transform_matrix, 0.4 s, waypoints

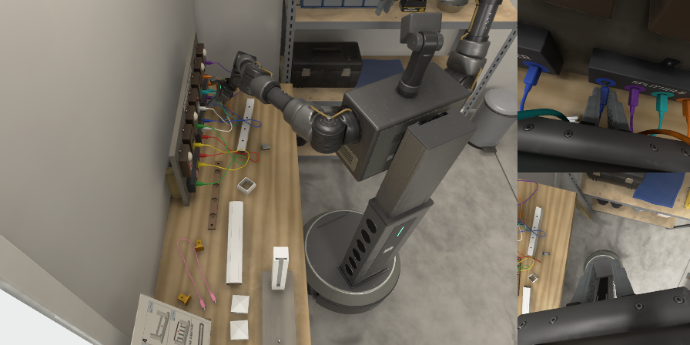R 394 -150 1349, 21 0 -98, 0 -100 0, 26. L 718 433 860, 28 59 -76, 90 -43 0, 12. Base. Camera -550 792 2101, 53 -25 -81, -43 -90 0
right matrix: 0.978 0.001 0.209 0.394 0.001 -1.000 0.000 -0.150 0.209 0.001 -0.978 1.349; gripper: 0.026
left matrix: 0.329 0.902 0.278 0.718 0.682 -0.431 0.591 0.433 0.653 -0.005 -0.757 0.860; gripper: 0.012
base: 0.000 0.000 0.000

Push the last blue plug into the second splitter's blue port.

right matrix: 0.978 0.001 0.209 0.395 0.001 -1.000 -0.001 -0.150 0.209 0.001 -0.978 1.349
left matrix: 0.326 0.902 0.281 0.721 0.680 -0.431 0.593 0.439 0.656 -0.002 -0.755 0.860; gripper: 0.000
